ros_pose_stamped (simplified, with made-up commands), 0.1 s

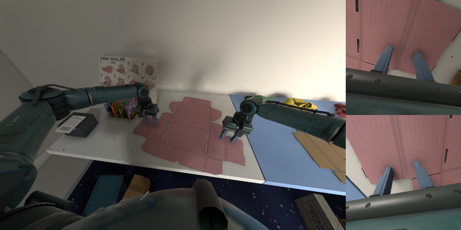R 516 -168 19, 0 12 -99, 4 99 12, 43. L 534 243 18, 1 -11 -99, 4 99 -11, 44. Base. Head 13 42. Camera 109 19 493, 72 17 -67, 23 -97 0
right_pose: {position: {x: 0.5164, y: -0.1683, z: 0.0187}, orientation: {x: -0.018, y: -0.998, z: -0.061, w: 0.003}}
right_gripper: {position: 0.0435}
left_pose: {position: {x: 0.5337, y: 0.2434, z: 0.0185}, orientation: {x: 0.018, y: 0.998, z: -0.057, w: 0.005}}
left_gripper: {position: 0.0440}
base: {forward: 0.0000, left: 0.0000, turn_left: 0.000}
head: {pan: 0.228, tilt: 0.734}

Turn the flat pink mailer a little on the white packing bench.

right_pose: {position: {x: 0.5353, y: -0.1651, z: 0.0157}, orientation: {x: 0.019, y: -0.998, z: -0.063, w: 0.001}}
right_gripper: {position: 0.0436}
left_pose: {position: {x: 0.5221, y: 0.2464, z: 0.0155}, orientation: {x: -0.015, y: 0.998, z: -0.060, w: 0.003}}
left_gripper: {position: 0.0442}
base: {forward: -0.0001, left: -0.0001, turn_left: 0.000}
